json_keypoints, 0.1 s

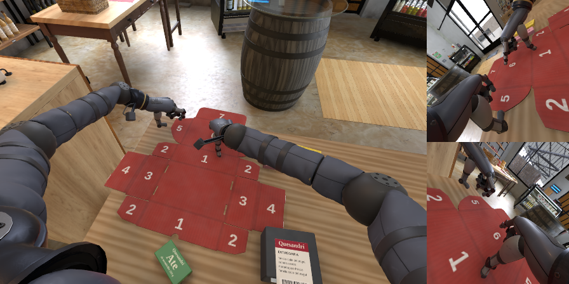R 596 190 824, 17 13 -98, 78 59 21, 72, tips 20 -12 121, 15 106 124, 6 44 74, -10 40 67, -22 39 59. L 617 371 829, 14 -20 -97, -56 79 -24, 30, tips 16 -16 107, 16 -78 108, 6 -43 74, -10 -41 66, -21 -39 60. Base. Head 20 50. Camera 121 25 1409, 61 22 -76, 34 -94 0
{"right": {"points": [575.2, 174.2, 940.7, 559.7, 163.0, 813.7, 631.5, 216.7, 833.4], "thumb": [19.6, -12.1, 121.5], "index": [15.5, 105.5, 123.8], "middle": [6.1, 43.9, 74.1], "ring": [-9.8, 39.7, 66.6], "little": [-21.6, 38.7, 59.3]}, "left": {"points": [600.1, 395.6, 945.2, 602.7, 391.2, 822.7, 630.7, 351.7, 834.9], "thumb": [15.8, -16.0, 107.2], "index": [15.8, -78.4, 107.6], "middle": [6.1, -43.4, 74.4], "ring": [-9.9, -40.6, 66.2], "little": [-21.3, -39.0, 60.0]}, "base": [0.0, 0.0, 0.000], "head": [0.349, 0.872]}

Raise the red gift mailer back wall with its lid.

{"right": {"points": [574.9, 173.3, 932.5, 557.4, 159.8, 805.2, 632.5, 216.3, 825.1], "thumb": [17.1, -16.3, 119.9], "index": [15.4, 105.6, 124.0], "middle": [6.3, 43.5, 74.6], "ring": [-9.9, 40.0, 66.9], "little": [-21.4, 38.7, 59.2]}, "left": {"points": [601.4, 395.8, 943.2, 603.8, 391.5, 820.7, 631.8, 352.0, 832.8], "thumb": [15.8, -15.8, 107.2], "index": [15.7, -78.3, 107.3], "middle": [6.1, -43.3, 74.7], "ring": [-10.0, -40.4, 66.4], "little": [-21.1, -39.1, 60.1]}}
